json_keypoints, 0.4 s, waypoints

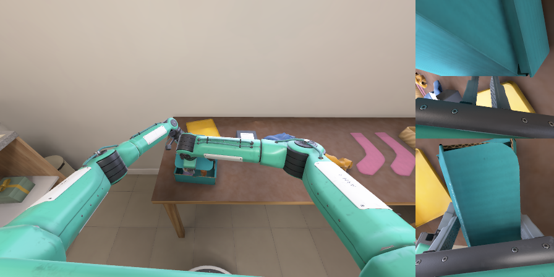R 597 100 125, 35 -1 -94, -94 4 -35, 87. L 720 110 53, -16 -63 -76, 53 59 -61, 20. Base. Head 3 44. Camera 138 6 743, 71 4 -70, 6 -100 0
{"right": {"points": [555.7, 101.0, 237.4, 647.5, 97.9, 143.4, 547.2, 101.8, 106.3]}, "left": {"points": [739.1, 186.0, 144.2, 730.4, 121.8, 41.2, 709.3, 98.1, 65.5]}, "base": [0.0, 0.0, 0.000], "head": [0.058, 0.776]}

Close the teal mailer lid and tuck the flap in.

{"right": {"points": [586.7, 100.1, 228.3, 665.2, 97.6, 123.4, 562.7, 100.8, 99.5]}, "left": {"points": [738.9, 185.7, 144.0, 730.1, 121.6, 40.9, 708.7, 97.7, 65.5]}}
